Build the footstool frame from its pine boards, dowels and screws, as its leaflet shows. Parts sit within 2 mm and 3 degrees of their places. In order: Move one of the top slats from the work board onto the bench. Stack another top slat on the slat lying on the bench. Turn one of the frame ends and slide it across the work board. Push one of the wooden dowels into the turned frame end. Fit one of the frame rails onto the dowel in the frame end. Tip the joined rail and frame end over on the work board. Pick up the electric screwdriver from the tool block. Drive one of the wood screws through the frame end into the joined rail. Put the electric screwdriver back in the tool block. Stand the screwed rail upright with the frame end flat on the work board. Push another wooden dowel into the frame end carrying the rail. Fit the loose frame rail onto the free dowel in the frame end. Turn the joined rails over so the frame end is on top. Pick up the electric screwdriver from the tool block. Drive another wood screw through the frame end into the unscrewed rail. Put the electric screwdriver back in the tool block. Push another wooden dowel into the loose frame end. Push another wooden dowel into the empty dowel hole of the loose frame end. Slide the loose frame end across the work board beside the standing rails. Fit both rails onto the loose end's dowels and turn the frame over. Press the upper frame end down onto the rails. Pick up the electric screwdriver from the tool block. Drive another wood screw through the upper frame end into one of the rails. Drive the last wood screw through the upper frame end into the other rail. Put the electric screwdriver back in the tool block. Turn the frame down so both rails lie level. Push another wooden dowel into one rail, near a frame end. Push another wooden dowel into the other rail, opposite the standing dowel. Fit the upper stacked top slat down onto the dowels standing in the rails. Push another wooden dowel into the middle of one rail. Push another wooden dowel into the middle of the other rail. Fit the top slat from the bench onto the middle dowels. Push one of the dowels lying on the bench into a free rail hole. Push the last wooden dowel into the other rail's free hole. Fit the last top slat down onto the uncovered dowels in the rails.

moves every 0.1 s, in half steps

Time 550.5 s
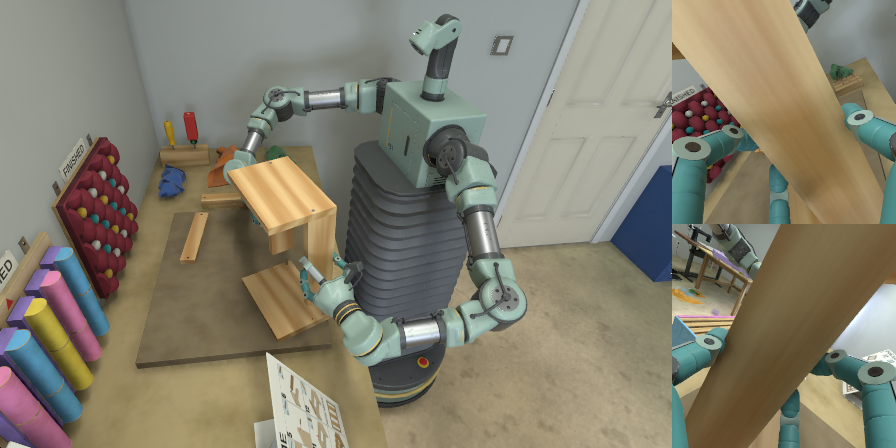C539 R468666460556500417417499444061t500441646i519520643m478519643e462630566 L499666412448500586586501552060t500560646i519481643m479482643e596653380

R506528475 L514528482
R504530495500496500500t500544490i502469493m501471493 L506528498500502500500
R502524503 L502524506
R504516505500494500500 L505514506500504500500
L504504505498506501500
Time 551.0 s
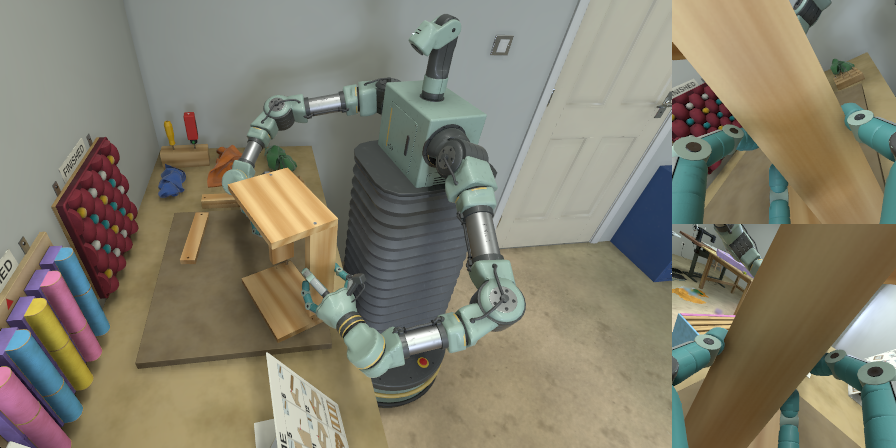C539 R468672458558500418418499442061t500441646i519520643m478519643e463635560 L500672410447500585585501553060t500560646i519481643m479482643e597655381

hold
L502496503500506500500
L502496506500506500500
hold
Ri503470494
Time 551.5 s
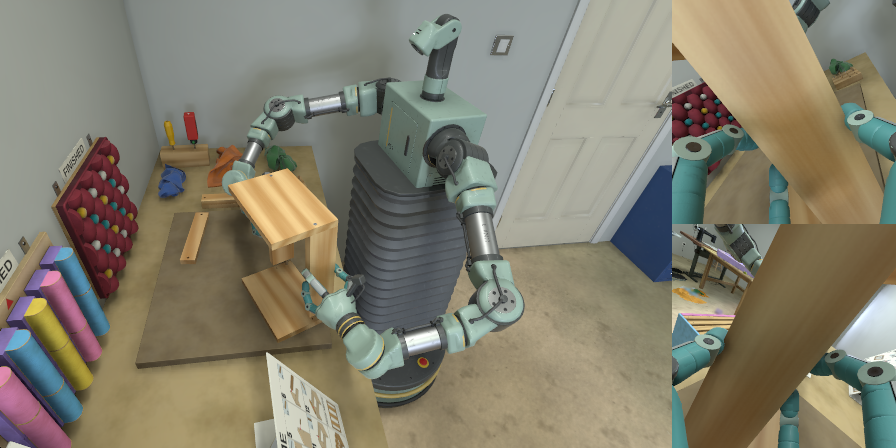C539 R469672458558500418418499442061t500441646i519520643m478519643e463635560 L499672410448500585585501552060t500560646i519481643m479482643e596655381

L504494505
R504494502500494500500
L505494506
L505492509500508500500
hold
hold
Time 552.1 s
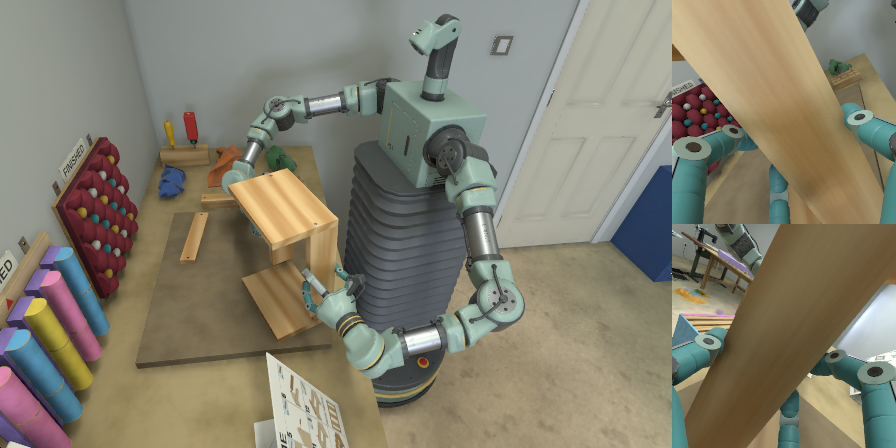C539 R469672458558501419419500442061t500441646i519520643m478519643e463635560 L500672411449500586586501551061t500560646i519481643m479482643e596655381

hold
R504502505497496502500 L502504509498506504500
R505510506 L499512508496508505500
R505516506497498502500 L499516508
R504514505 L501512507
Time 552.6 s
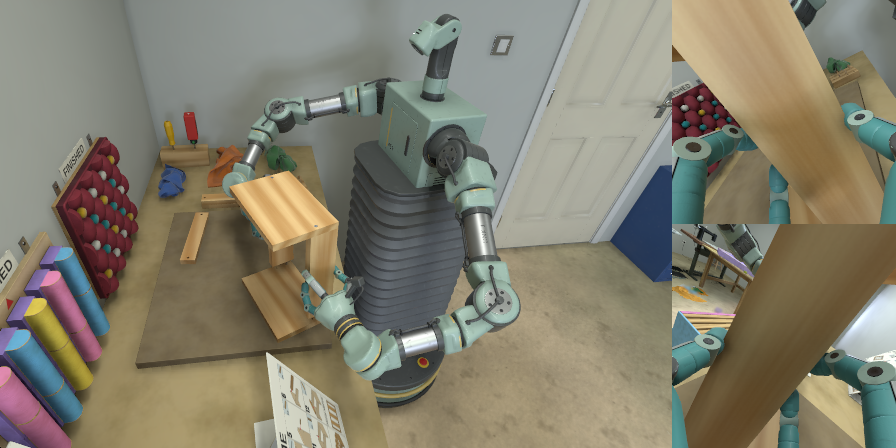C539 R468674458558500418418498442061t500441646i519520643m478519643e464637560 L499674411449500586586503551061t500560646i519481643m479482643e595657382

R505512504498496501500 L503510508
R505510504 L505510506
Ri504470494m502472493
hold
hold
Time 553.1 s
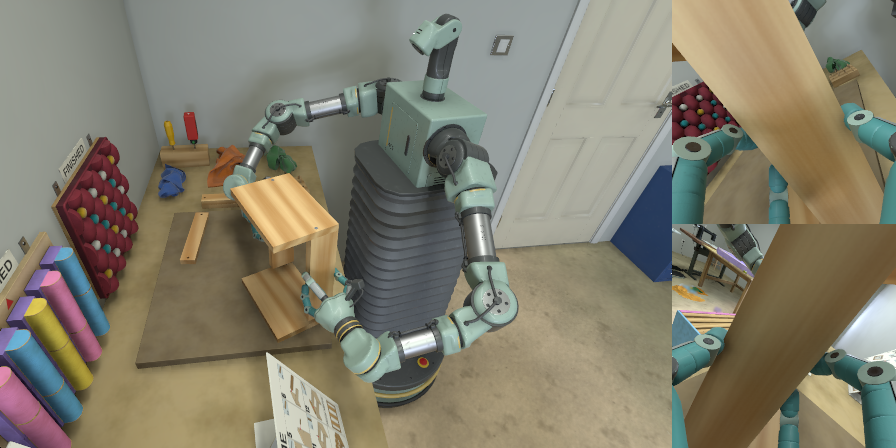C539 R469676458557500418418497443061t500441646i519520643m479519643e464639559 L499676411449500586586503551061t500560646i520480644m479481643e594658382

R504506502 L502508506
R504512502 L502514506
R504518502 L502518506
R504518502 L503520508
R504516502
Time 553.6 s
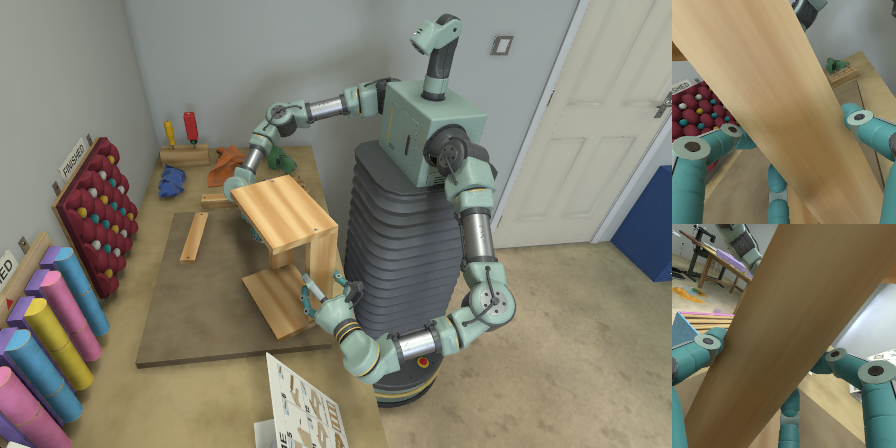C539 R468678458557499418418498443061t500440646i520519643m480519643e465640558 L499678411450499586586503550061t500560646i521480644m480481643e593659383

R505514504
Rm499473494 L502512506
R505512504
hold
R505508504 L502508506
R505492504 L502494506
R505476504 L503476508495504504500
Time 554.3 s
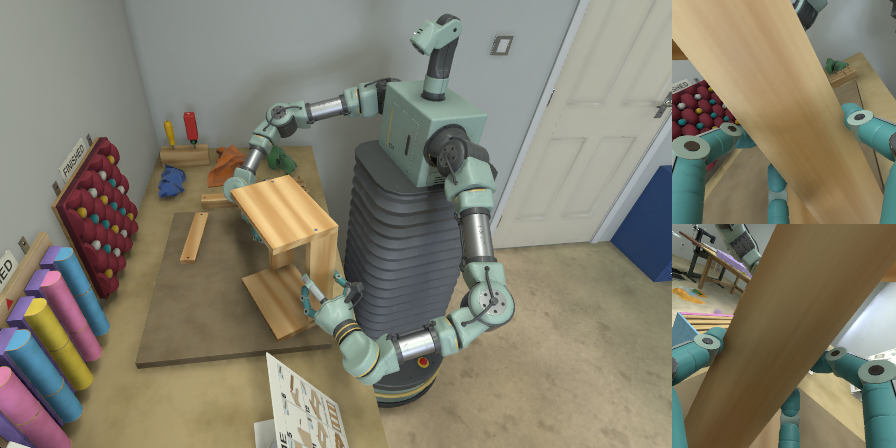C539 R468678458557499418418499443061t500440646i521519643m480519643e465641558 L499678411450499587587502550061t500560646i521481644m481481643e593659383

R503464508497496510500 L500464510493504508500
R503454513489498516500 L497454515491506515500
R501454524481500528500 L491456525484508528500
R499462534475500537500 L486462531477510538500
R495468539470502546500 L480468536471512548500
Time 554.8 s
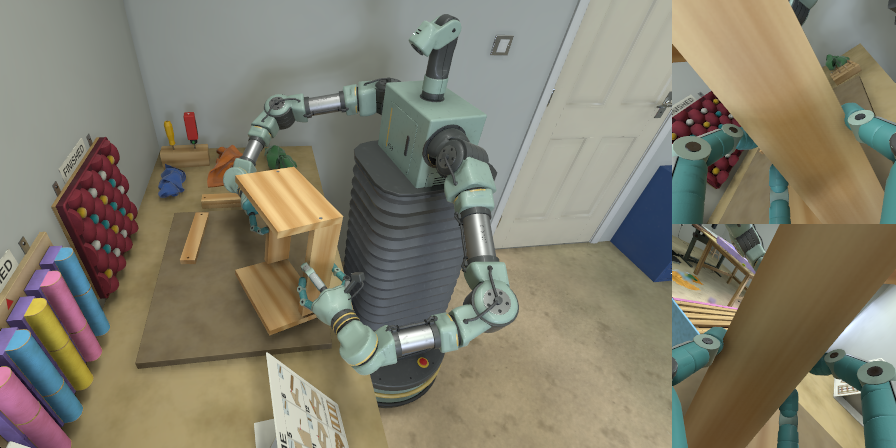C539 R468671461556501417418483445061t500440646i519519643m478518643e463636566 L498671413451501587586518548061t500560646i520481644m479482643e593657382

R493474543468502550500 L478472537469512552500
R494480545468504553500 L478476540469512555500
R494482545469504555500 L479480542470512556500e469528516
R497486545469504555500 L481484540470512556500
R498488547470504556500 L482486542470512556500t500455490
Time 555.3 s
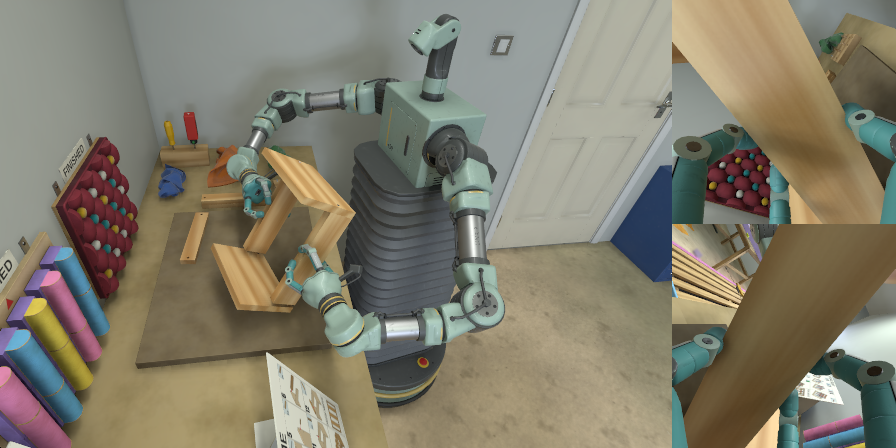C539 R465668470550502413431440459061t500440646i519519643m478518643e464636579 L492667421456502590572560534061t500561646i520481644m479482643e588661384

R498490547472504555500 L482488542472512555500
R498488547473504556500 L482488542472512555500
R500490546473504556500 L482490542472510555500
R500492546474504558500e518506552 L482490542473510556500
R500494546474506558500e518508549 L485490542473510556500
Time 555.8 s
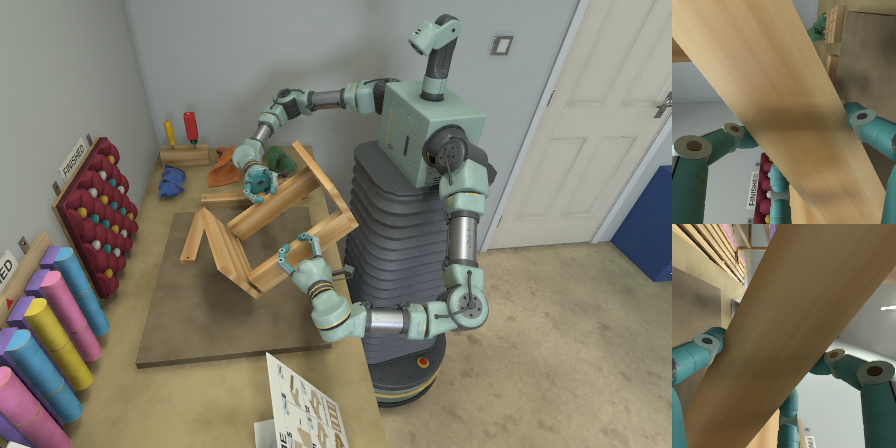C539 R464667480544502410462410479061t500440645i519519643m478518643e468639593 L488666429461503592541590514061t500562645i521482644m479483643e581666387

R500494546476506557500e521510550 L485492542473510556500
R502496544476506557500e522512548 L485492542473510556500m500525494
R502496544477506558500e524514547 L485496542474508558500
R502496544477506558500e524510547 L486496541477508558500
R502498542480506559500e526510546 L486496541477508558500
